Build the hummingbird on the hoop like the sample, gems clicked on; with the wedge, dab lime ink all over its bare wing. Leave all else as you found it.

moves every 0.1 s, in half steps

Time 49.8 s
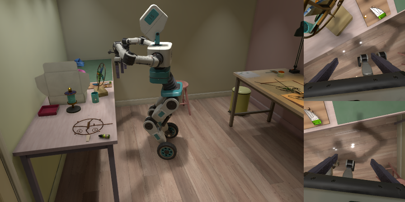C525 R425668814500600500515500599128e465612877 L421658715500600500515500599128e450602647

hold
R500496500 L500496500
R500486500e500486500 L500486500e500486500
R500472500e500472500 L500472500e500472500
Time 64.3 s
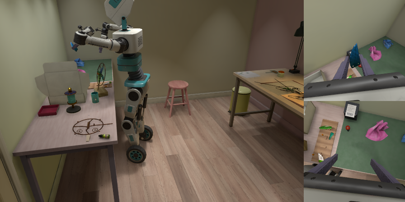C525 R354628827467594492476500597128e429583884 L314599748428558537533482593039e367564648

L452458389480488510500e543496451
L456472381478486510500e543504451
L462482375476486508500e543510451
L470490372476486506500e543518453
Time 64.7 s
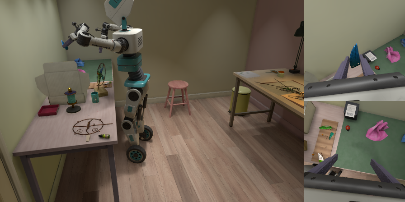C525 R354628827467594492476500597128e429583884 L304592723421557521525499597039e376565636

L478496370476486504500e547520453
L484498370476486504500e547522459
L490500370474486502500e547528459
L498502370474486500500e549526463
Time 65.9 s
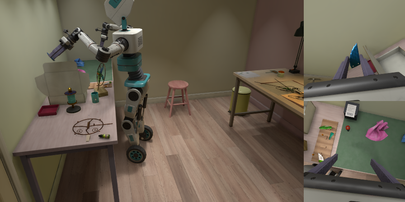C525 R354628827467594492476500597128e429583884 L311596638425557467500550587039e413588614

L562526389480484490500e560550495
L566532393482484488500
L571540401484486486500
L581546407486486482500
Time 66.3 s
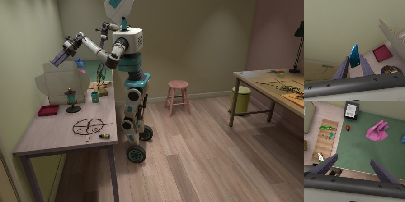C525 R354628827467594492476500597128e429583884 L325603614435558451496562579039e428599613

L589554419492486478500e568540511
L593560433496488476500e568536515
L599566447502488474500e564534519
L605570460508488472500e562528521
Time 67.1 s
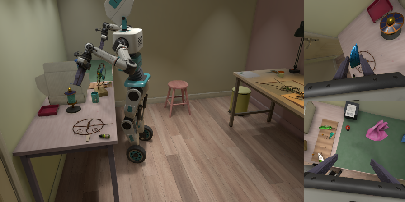C525 R354628827467594492476500597128e429583884 L367634591471584454509550586039e454611621

L539580421534496477500e490492494
L525576412532498480500e472484486
L519578416530498482500e458482481
L515584428530498484500e446482479
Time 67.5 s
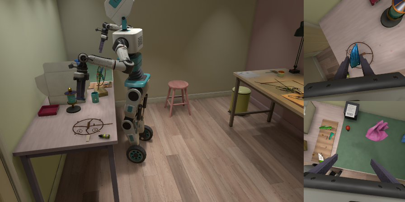C525 R354628827467594492476500597128e429583884 L374652573487597478513523596039e448608618

L509596454530500488500e446488483
L504606478526502490500e448494487
L502610492514500494500e464504493
L500608498504500498500e480514500
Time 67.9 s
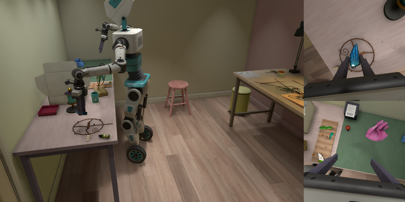C525 R354628827467594492476500597128e429583884 L376675567495600498515503599039e437606616

L498586500500500500500e488516502
L498558500e490514502
L498530500
hold
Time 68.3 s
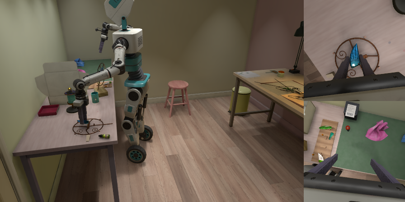C525 R354628827467594492476500597128e429583884 L376689566496600498515503599039e435609616

hold
hold
L500506502500502500500
L500512502
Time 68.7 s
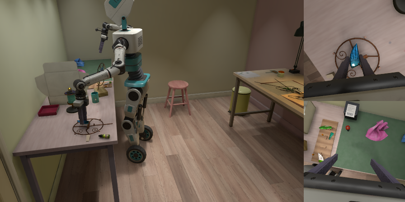C525 R354628827467594492476500597128e429583884 L376689567495600498515503599039e435609616

L500512500500502500500
L500510500
L498514500
L500518500
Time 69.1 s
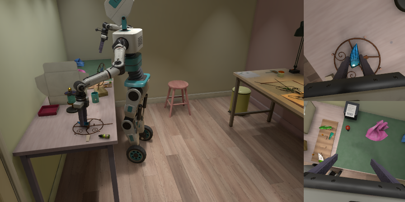C525 R354628827467594492476500597128e429583884 L376692567495600498516503599039e435610616

L500520500
L500518500
L500510500
hold
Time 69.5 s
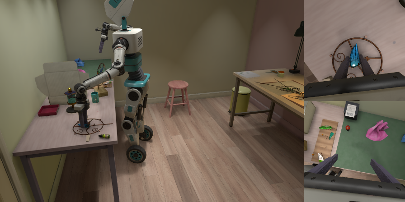C525 R354628827467594492476500597128e429583884 L376696567495600498516503599039e434611617

hold
L500500500500500500510
L500500500500500500508
hold
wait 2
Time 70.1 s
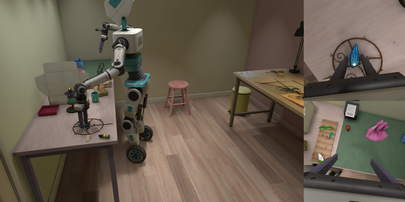C525 R354628827467594492476500597128e429583884 L376696567495600498516503599047e434611616

hold
L500488500
L500468500
L498438504
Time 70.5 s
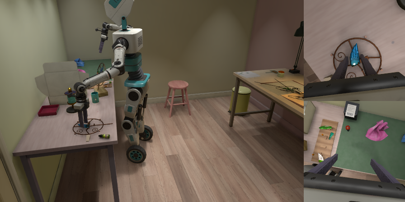C525 R354628827467594492476500597128e429583884 L376693567495600498516503599047e435610616

L498408510
L494390524498500500500e528486500
L485390542494500502500e532496504
L479394556488498506500e538502509
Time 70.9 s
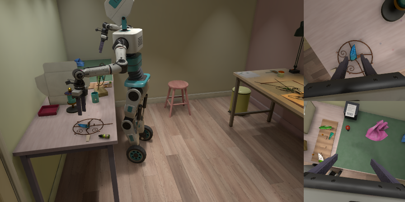C525 R354628827467594492476500597128e429583884 L374670572494600495516506599047e441607616

L477398564478496510500e540506511
L473400568470496516496e540510513
L471402566464496521500e536512515
L463398559462496527500e526510510
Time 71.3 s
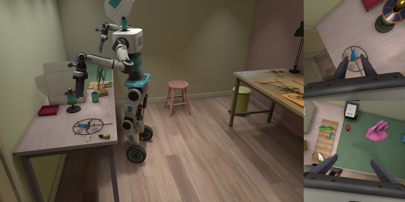C525 R354628827467594492476500597128e429583884 L369648586483595473511529595047e450609619

L453392551459496535500e512508506
L439392539461498537500e492504498
L422396523465500537500e470496490
L408402517475502538500e454486483
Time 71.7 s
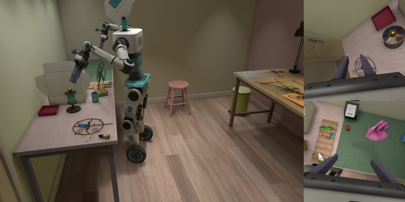C525 R354628827467594492476500597128e429583884 L356624594460575447497557582043e448609619

L404408525485504536500e444480481
L405416541494504532497e438474479
L409424557502506528500e428466483
L413434571510508524500
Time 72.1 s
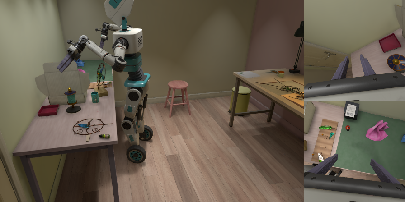C525 R354628827467594492476500597128e429583884 L335606603442560445485559579043e434603614

L419444585514510520500
L425454595518512516500
L428462605522512516500
L432470611522512514500
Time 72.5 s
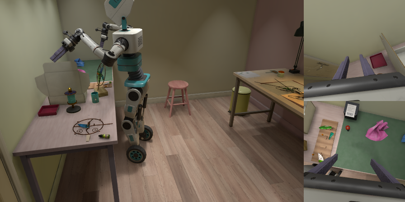C525 R354628827467594492476500597128e429583884 L318595624430558457484546587040e418592613

L438478615522512512500
L444486619524512510500
L452494621526512510500
L458502625526512510500
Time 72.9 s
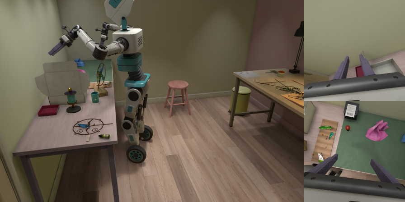C525 R354628827467594492476500597128e429583884 L306592650423558474489528595040e405582616

L466508628526514508500e452462523
L474514628526514504500
L482520628526512504500
L488532628526512502500
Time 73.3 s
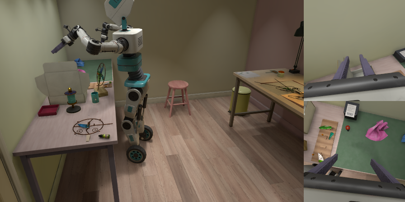C525 R354628827467594492476500597128e429583884 L300595678419558492496509600040e393575622

L494536626526512502500
L504544622526510498500e454484531
L514554618524510494500
L528562612522510488500
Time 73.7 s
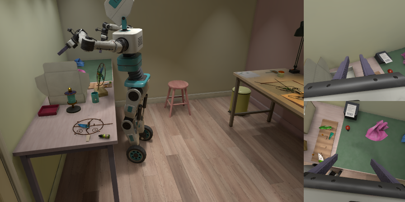C525 R354628827467594492476500597128e429583884 L301605705420559509504490599040e382571629

L540570603520508480500
L555580589516506472500e457500537
L567586577511504464500e459496539
L571594565505502456500e457498545
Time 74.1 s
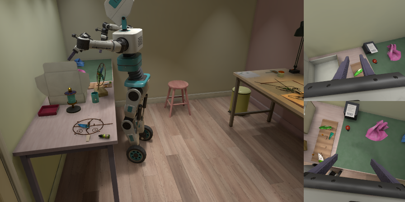C525 R354628827467594492476500597128e429583884 L313622725433572519504478597040e372571639

L567602557499502448500e451506559
L551606559493500444500e443510573
L529606564487498444500e435518599
L509604568483498448500e436528615
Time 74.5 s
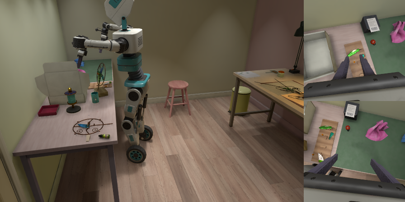C525 R354628827467594492476500597128e429583884 L324645739467593514495483598040e359573656

L497600570483498454500
L489598570487498462500
L487596568488498472500
L487588556490498484500
